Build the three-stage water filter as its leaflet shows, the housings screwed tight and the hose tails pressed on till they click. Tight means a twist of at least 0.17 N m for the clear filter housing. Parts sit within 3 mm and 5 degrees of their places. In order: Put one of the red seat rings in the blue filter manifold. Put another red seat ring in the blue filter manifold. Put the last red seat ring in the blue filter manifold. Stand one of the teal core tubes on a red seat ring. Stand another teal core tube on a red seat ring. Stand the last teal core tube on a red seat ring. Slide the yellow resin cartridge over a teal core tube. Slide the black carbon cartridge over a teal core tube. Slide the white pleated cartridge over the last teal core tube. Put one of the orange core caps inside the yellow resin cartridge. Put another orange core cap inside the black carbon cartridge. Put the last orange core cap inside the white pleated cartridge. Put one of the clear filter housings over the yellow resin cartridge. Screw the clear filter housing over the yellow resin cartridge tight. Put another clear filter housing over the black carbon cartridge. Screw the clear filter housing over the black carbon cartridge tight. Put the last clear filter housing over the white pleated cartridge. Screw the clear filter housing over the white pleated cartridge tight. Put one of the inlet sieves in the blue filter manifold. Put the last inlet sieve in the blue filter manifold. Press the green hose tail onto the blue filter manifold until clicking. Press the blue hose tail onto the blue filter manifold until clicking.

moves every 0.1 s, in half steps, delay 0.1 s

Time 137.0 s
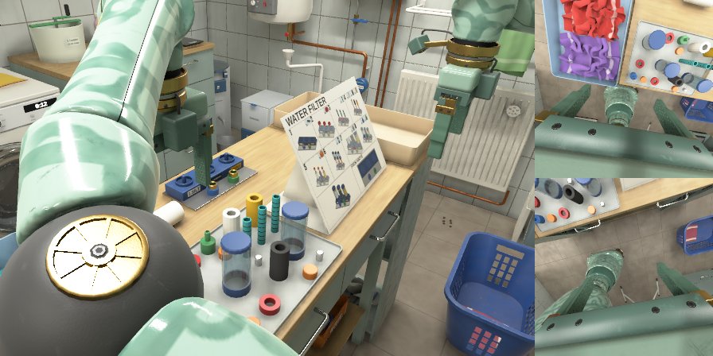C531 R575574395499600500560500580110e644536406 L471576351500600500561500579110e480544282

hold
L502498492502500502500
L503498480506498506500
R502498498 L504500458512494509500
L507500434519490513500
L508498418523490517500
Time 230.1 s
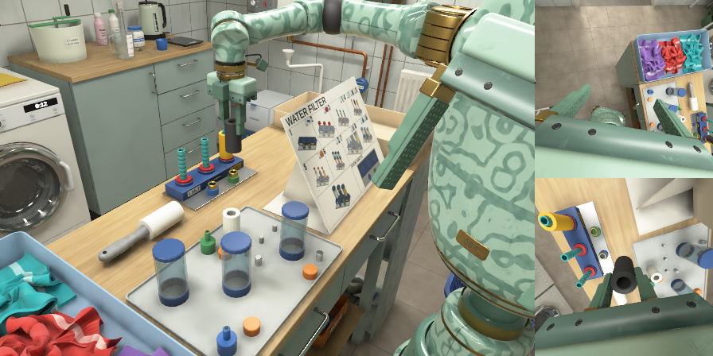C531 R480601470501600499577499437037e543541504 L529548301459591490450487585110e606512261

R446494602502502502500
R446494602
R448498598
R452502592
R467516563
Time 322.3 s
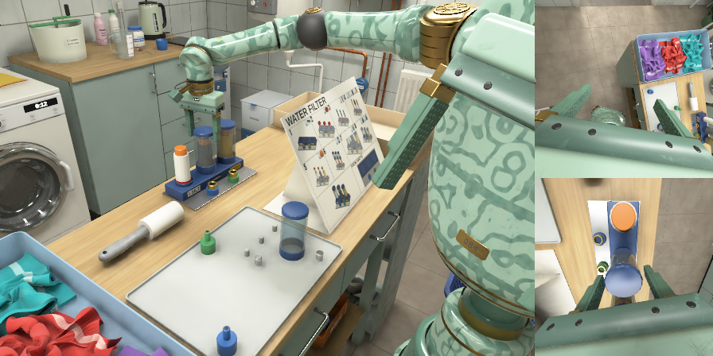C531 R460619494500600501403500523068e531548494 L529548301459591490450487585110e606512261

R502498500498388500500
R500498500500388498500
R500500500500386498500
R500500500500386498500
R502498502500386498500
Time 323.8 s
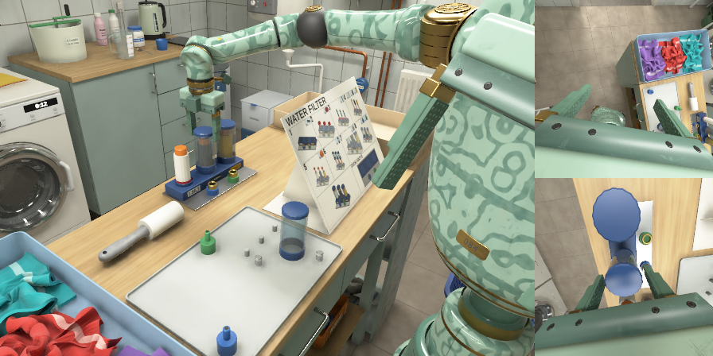C531 R460619494500600499595500468068e530547494 L529548301459591490450487585110e606512261

R500498500500388500500e498490500
R502500500500388498500
R500498500500394498500
R502500500500432498500
hold
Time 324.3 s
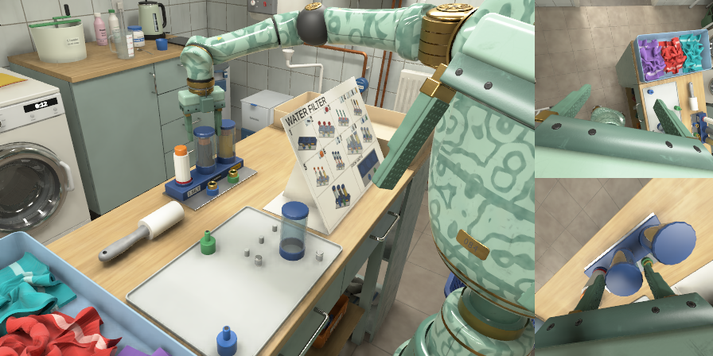C531 R460619494500600500580500560068e530546494 L529548301459591490450487585110e606512261

R502500500500496500500
R500498500500500500484
hold
hold
hold
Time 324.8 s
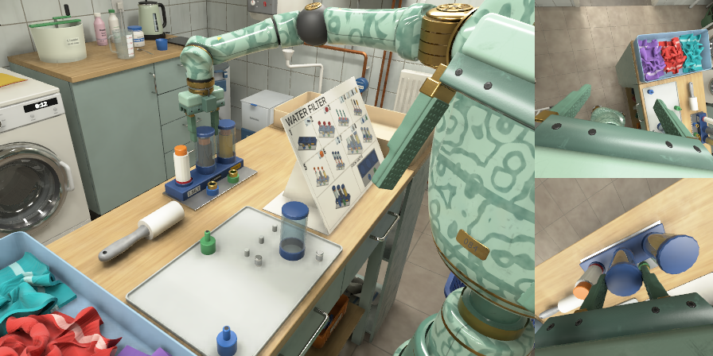C531 R461619494500600500577500564057e530546494 L529548301459591490450487585110e606512261

R500498500500508500494
R500498500500546500500
R500500500500586502500
R500500500500608502500
R500500500500612504500
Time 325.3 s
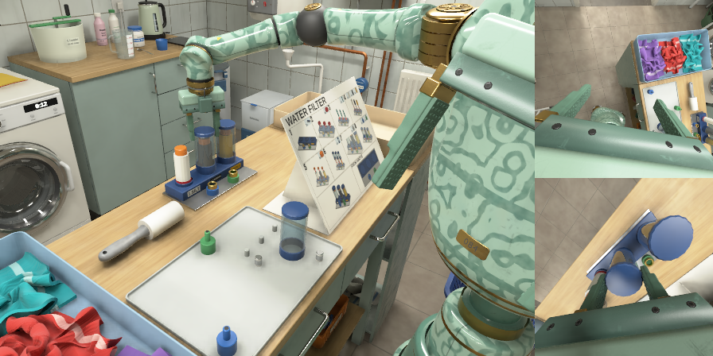C531 R461619494501600500598499518057e530546494 L529548301459591490450487585110e606512261

R500500500502612504500
R500500500502612504500
R500500500502612504500
R500500500502610504500
R500500500504614504500
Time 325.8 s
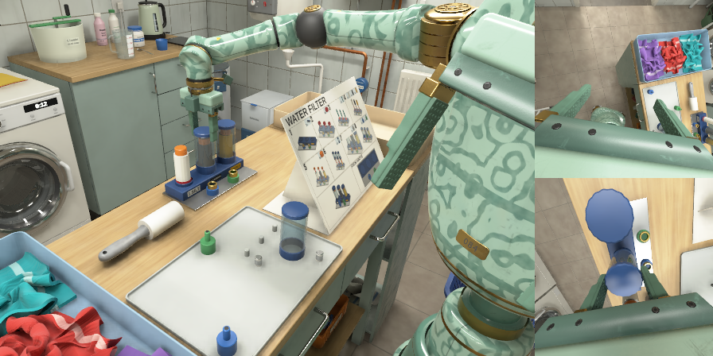C531 R461619494501600498567498426057e530547494 L529548301459591490450487585110e606512261

R500500502504612504500
R500500502506610504500
R500500502506612502500
R500500500506614502500
R502500500504614502500e498496502
